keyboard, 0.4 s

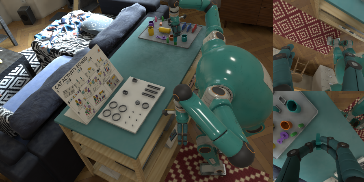R 131 963 1421, 1 100 0, 30 -1 -96, 6, tips 0 -12 145, 12 11 146, -12 11 146. L 76 916 614, 0 100 0, 14 0 99, 126, tips 0 75 145, 12 -74 147, -12 -74 147. Base. Camera 1923, -11 72 69, 99 14 0

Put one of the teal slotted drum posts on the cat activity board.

R> a12 f9 s11 x6
